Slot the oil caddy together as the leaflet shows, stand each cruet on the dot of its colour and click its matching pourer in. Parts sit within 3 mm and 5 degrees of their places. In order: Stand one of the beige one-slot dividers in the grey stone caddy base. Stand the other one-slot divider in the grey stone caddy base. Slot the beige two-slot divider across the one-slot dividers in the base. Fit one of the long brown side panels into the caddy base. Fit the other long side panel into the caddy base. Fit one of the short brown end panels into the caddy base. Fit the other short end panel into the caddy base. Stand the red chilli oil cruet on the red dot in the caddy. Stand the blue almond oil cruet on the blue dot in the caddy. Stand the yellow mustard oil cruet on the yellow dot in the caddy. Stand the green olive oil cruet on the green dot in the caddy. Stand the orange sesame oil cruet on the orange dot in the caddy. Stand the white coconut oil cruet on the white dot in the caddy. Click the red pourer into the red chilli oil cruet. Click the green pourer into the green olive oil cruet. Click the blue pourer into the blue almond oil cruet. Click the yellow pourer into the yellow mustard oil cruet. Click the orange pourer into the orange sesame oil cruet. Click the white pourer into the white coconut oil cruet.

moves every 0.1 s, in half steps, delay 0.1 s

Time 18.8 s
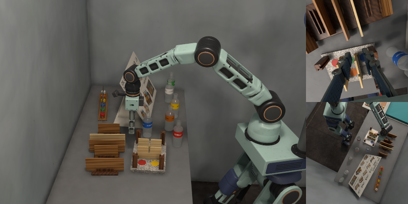C531 R481741597498600500503500600030e555632566

R410506523
R421516517500496504500
R443526511500496504500
R471528507
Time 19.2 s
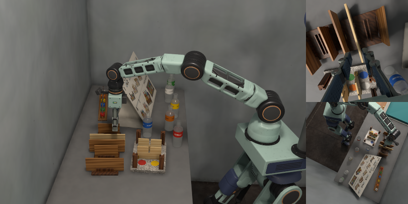C531 R462743601497600501499499600030e545651573

R490522504
hold
hold
R498500499499500502500
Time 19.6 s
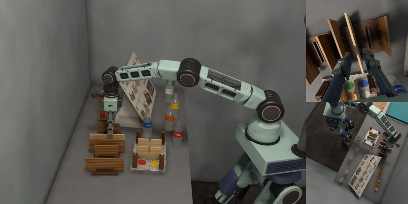C531 R458747602496600501498499600030e542658575

hold
R496512498
R492536499
R489552500
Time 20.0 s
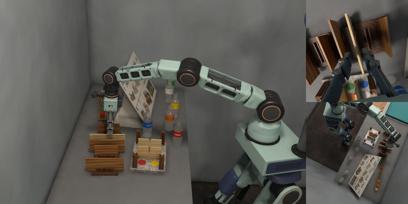C531 R458748602495600500498500600030e542658575

R493548501
R498530499
R500512500
hold
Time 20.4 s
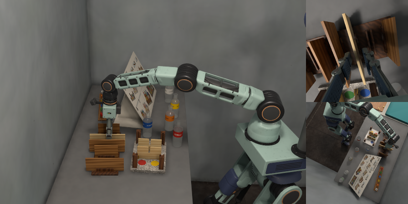C531 R456758602495600500498500600030e540665576

hold
hold
R501500498500500500470
hold
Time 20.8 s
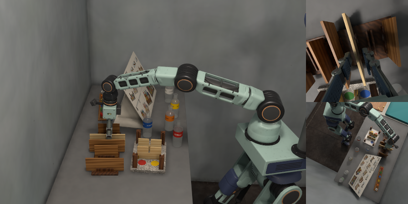C531 R456758602495600500498500600030e540665576

hold
hold
hold
hold
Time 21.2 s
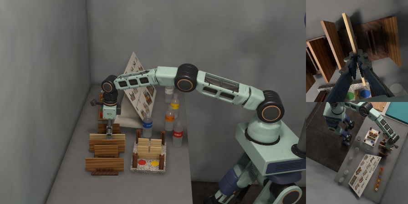C531 R456758602495600500498500600005e540664576

hold
hold
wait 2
R500474500
R502450501500496500500
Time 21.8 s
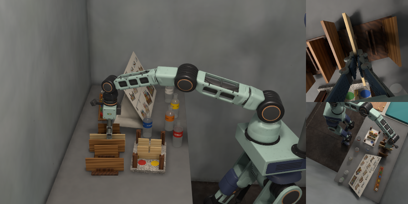C531 R457758602495600500498500600005e540664576

R509440504500484500500
R518446508500472500500
R527450509500466500500
R534450508500464500500
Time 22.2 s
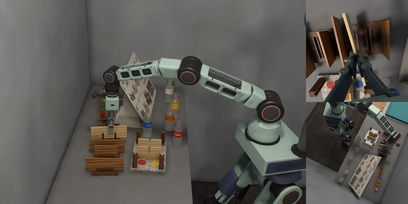C531 R459745603495600500483499599005e543656576

R539454501501464498500e527444494
R540460497501464498500e527448492
R543468492499464497500e531450494
R547474487499464497500
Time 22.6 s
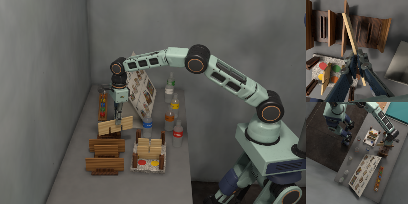C531 R468736603495600498457499590005e549643575

R546482483500464500500
R548486479500462500500
R551488478501464498500
R551488476499464497500
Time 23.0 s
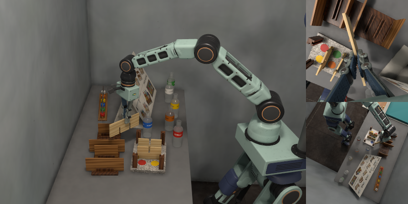C531 R478732599496600497433499574005e557631574

R551490476499462497500
R550492475500464500500
R550496475500464500500
R550496475501464498500
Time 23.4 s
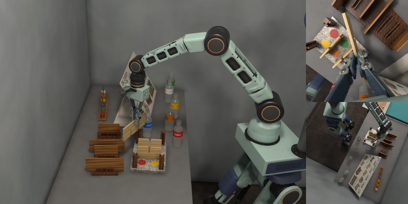C531 R489730594497600496415499553005e566622573

R548498479499464497500
R546500478499464497500
R544506479500464500500
R536512481500466500500
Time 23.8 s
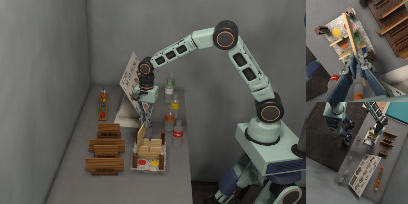C531 R500730589498600496404500527005e573616572

R527516488499472497500
R517518492499478497500
R509516495
R503512499
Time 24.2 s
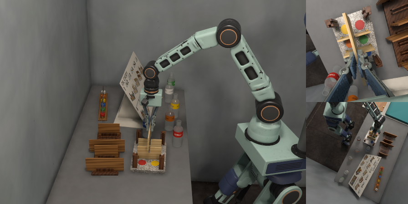C531 R505734586500600495400501508005e576614572

R500506500
R500502500500500500500
hold
R500500500
R500502500
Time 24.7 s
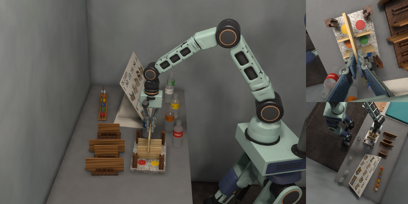C531 R505735586500600496400500508005e575614573

R500512500
R500522500500498500500
R500538500
R500548500
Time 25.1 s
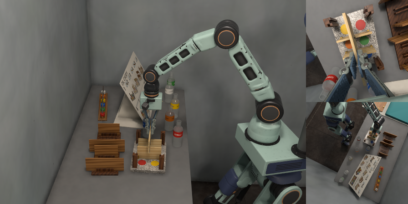C531 R505739586500600496400500507005e574615573

R500548500
R500540500
R500542500
R500544500
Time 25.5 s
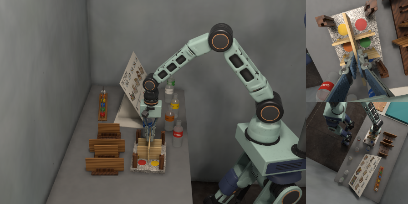C531 R505749586500600495400501507005e569619574

R500538500
R500526500
R500512500
hold
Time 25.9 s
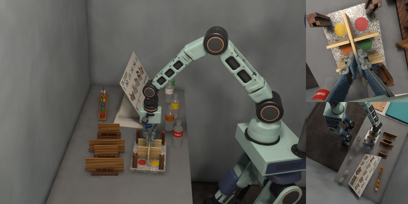C531 R505756586500600496400500507005e565623575

hold
hold
R502502501500500500524
hold
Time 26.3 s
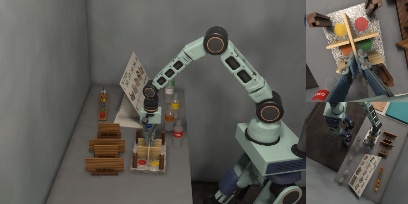C531 R505756586500600496400500507005e565623575

hold
hold
hold
hold
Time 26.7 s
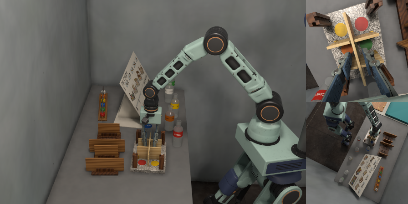C531 R505756586500600496400500507030e565623575

R500488500
R500460500
R496446500500506500500
R489452500500520500500
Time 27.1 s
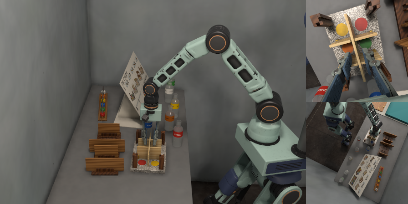C531 R505751586500600496400500507030e567621575

R480466500500530500500
R471476503501534498500e493502480
R466482503501536498500
R462488503501536498500
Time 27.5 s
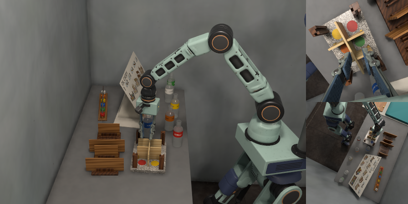C531 R500743587499600496404500529030e569619572

R459490504502536501500
R456494505502534501500
R455496505500534500500
R453496504500536500500
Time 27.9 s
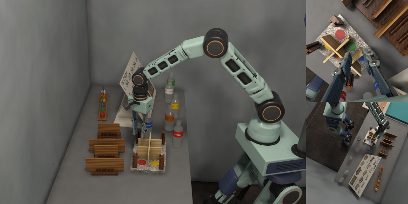C531 R491741588499600497416500554030e564623569

R455496505503536499500
R454498502503536499500
R453500504500536500500
R454500506500534500500
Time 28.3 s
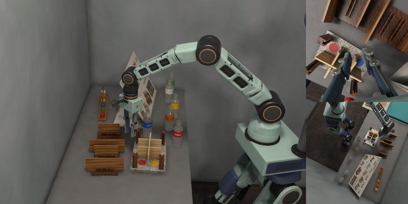C531 R481741588499600498434501575030e558630567

R454500506502534501500
R453500504502536501500
R455500505502536501500
R456502505500534500500
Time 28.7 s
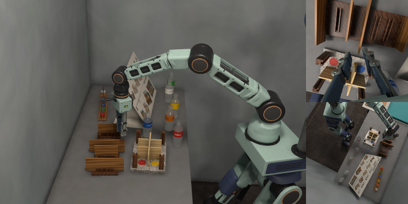C531 R471741590499600499457500590030e551639567

R457506504500534500500
R459510504502536501500
R464512504502534501500
R472516504502530501500
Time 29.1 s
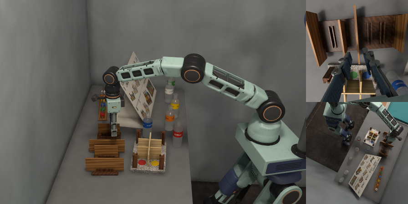C531 R462742590500600500482500598030e545650567

R481520503500524500500
R489524500499514502500
R496522500499506502500
hold
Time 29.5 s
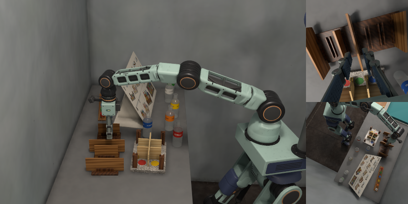C531 R458747591500600500498500600030e542658568

hold
hold
hold
R496526500
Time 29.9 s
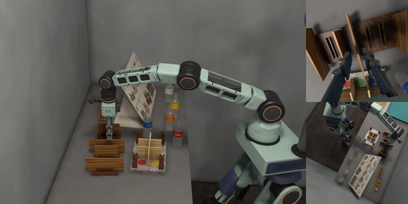C531 R458747591499600500498500600030e541658568

R491550501
R493554501
R497538501
R500518500502500501500
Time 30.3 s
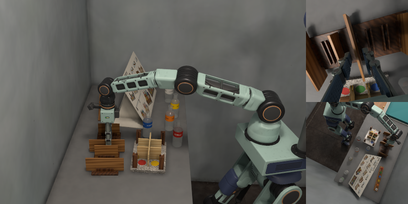C531 R457756591500600500498500600030e540664569

R500506500
hold
hold
R500500500500500500470
hold
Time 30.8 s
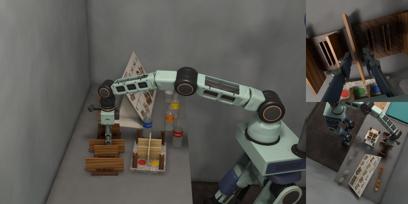C531 R457758591499600501498499600030e539665569

hold
hold
hold
hold
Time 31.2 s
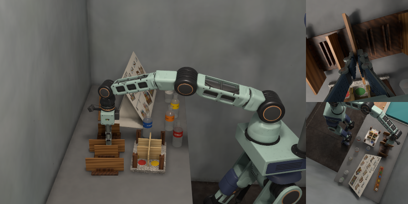C531 R457758591499600501498499600006e539665569

hold
hold
hold
hold
R500474500
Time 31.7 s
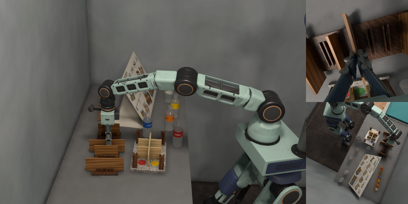C531 R457758591499600501498499600005e539665569

R500450500500498500500
R507446503500486500500
R516456509500472500500
R523458512498466499500
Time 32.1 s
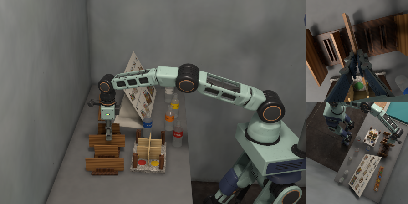C531 R457750591499600501493499600005e541660569

R525458513501464498500
R528462512501464498500e520456498
R531464509501464498500e521454496
R533468505500464500500e524452499
